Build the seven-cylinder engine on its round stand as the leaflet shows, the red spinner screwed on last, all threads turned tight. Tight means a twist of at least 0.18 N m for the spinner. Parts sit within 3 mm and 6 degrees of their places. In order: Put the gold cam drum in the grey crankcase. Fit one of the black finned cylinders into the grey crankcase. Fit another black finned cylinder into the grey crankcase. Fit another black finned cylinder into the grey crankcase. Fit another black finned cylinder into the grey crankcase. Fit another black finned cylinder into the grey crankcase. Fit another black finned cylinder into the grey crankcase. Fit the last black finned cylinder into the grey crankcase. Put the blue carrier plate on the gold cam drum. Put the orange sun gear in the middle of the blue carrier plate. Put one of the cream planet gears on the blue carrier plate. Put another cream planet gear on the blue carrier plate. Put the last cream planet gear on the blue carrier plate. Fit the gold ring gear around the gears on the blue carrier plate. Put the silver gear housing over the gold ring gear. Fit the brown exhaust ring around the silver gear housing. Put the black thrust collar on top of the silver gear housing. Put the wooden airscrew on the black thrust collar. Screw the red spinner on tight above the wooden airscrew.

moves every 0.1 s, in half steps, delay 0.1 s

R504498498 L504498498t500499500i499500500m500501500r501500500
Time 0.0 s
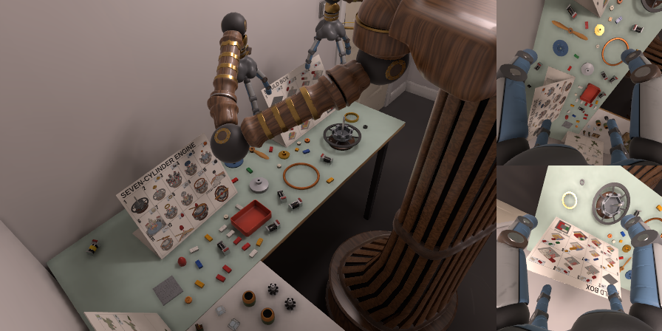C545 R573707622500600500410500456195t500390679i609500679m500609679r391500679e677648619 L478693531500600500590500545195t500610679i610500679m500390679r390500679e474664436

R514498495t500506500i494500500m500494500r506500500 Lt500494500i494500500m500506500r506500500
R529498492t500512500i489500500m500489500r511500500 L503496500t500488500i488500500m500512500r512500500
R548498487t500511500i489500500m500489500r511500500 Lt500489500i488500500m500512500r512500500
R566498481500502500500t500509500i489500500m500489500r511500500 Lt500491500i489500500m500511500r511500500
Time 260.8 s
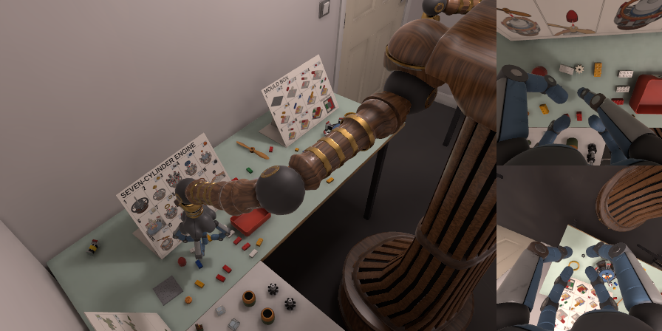C545 R663715594500600500410500457043t500468679i532500679m500531679r468500679e766662596 L436779435501600500500500600038t500518686i543500650m500461647r457500650e505653380

Lt500559490i575500488r427500489
Lt500530491i538500482r461500481
Lt500512495m500492498r483500488
Li505500496
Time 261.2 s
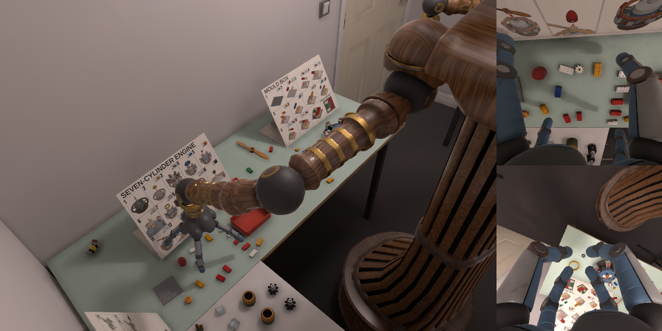C545 R663715594500600500410500457043t500468679i532500679m500531679r468500679e766662596 L436779435501600500500500600191t500604682i641500662m500393680r361500663e505653380

L503496500t500496498m500501499
L503490500500504500500t500488499m500508500
L503482500500508500500t500487500m500512500
L503476500500512500500t500491500m500512500
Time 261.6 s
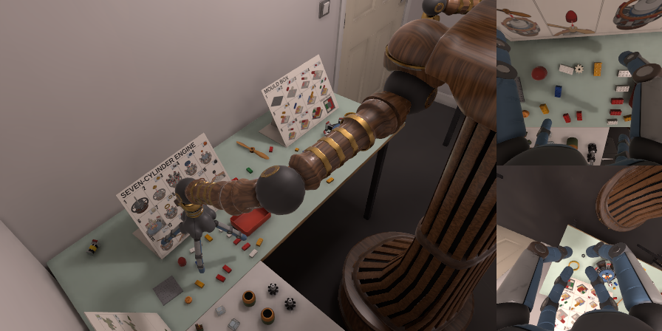C545 R663715594500600500410500457043t500468679i532500679m500531679r468500679e766662596 L436778435501600500501500600189t500602679i646500657m500394679r354500658e505652380

L503472500500516500500t500494500m500511500
L501468498500520500500m500511500
L501466498502522501500t500496500m500511500
L503464500502526501500t500494500m500511500e501474496
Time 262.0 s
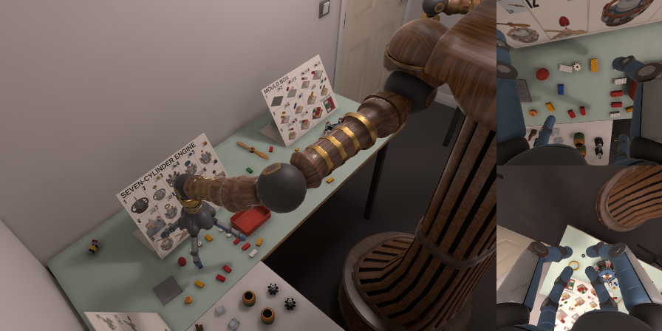C545 R663715594500600500410500457043t500468679i532500679m500531679r468500679e766662596 L436773435501600499513500599164t500592679i646500657m500409679r354500658e506649379

L503460500500530500500t500493500m500511500
L502458501500534500500t500492500m500511500
L502458501500538500500t500492500m500512500
L500454500500542500500t500492500m500512500
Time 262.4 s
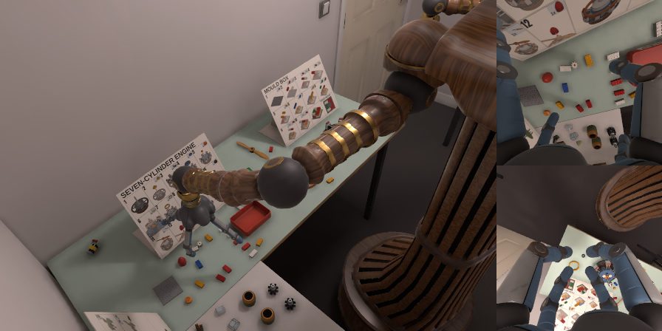C545 R663715594500600500410500457043t500468679i532500679m500531679r468500679e766662596 L436764435500600500536500593143t500584679i646500657m500422679r354500658e507643377

L499452502500546500500t500492500m500512500e500474500
L495454506500548500500t500492500m500512500e495470506
L491458511500550500500t500492500m500512500
L485468519500552500500t500491500m500512500
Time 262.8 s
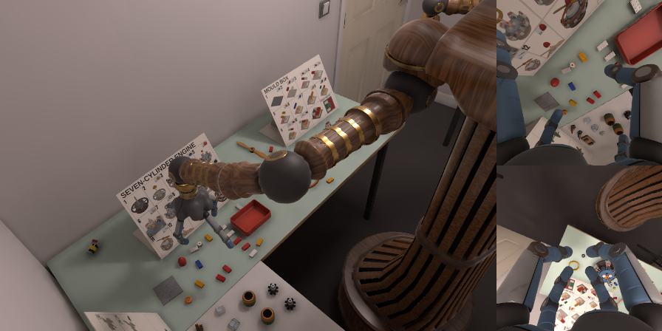C545 R663715594500600500410500457043t500468679i532500679m500531679r468500679e766661596 L434754436499600500569501572116t500573679i646500657m500438679r354500658e507636377

L480484525500552500500t500489500m500512500
L481510524498552499500t500488500m500513498
L486532517500550500500t500488500m500513493e479526527
L491540511500550500500t500488500m500512489e483526522
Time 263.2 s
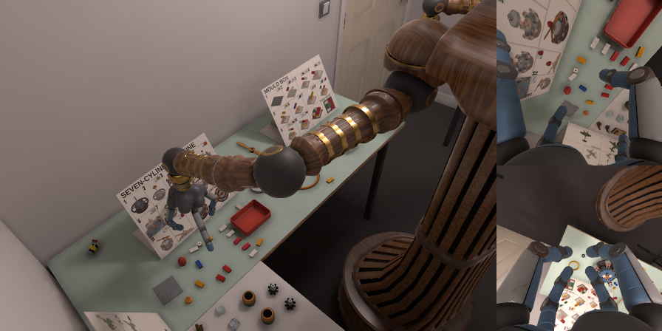C545 R663715594500600500410500457043t500468679i532500679m500531679r468500679e766661596 L431752440500600500590500543092t500562679i646500657m500450679r354500658e504638380

Re499496502 L496540505500548500500t500487500m500511487e490530515
L500540503502546501500t500487495m500511490e495530509
L500538500500542503500t500487489m500511494
L503542500499536502500t500489487m500511498
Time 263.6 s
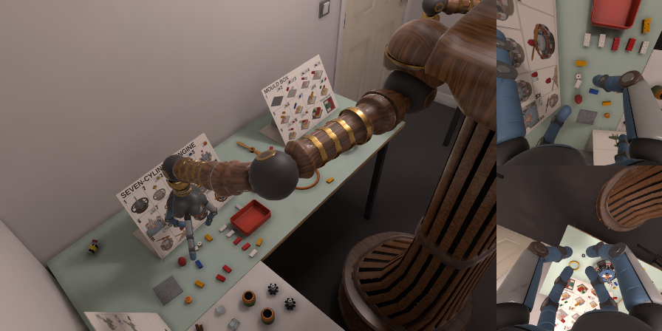C545 R663715594500600500410500457043t500468679i532500679m500531679r468500679e766661596 L429761442500600500600500507061t500546678i646500657m500466665r354500658e502644384

L502536501500534500500t500489488m500506499
L502534501500530500500t500490494m500505500
L503530500499526502500
L503528500500522503500t500495499
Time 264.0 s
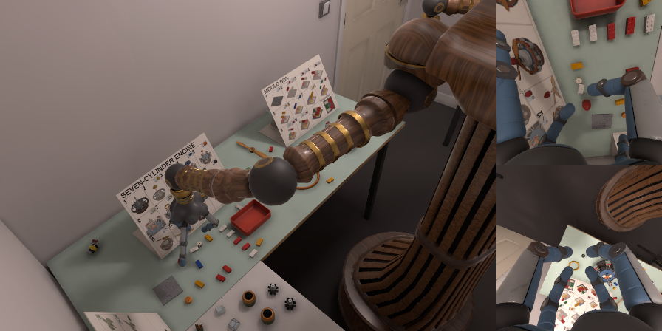C545 R663715594500600500410500457043t500468679i532500679m500531679r468500679e766661596 L429770442500600500598500480037t500531663i646500657m500475663r354500658e501651386

L503526500502518501500t500496500
L503522500500514500500t500496500
L503518500500512500500t500502499m500503498e495508509
L501516498t500500497i497500503m500507496r504500504
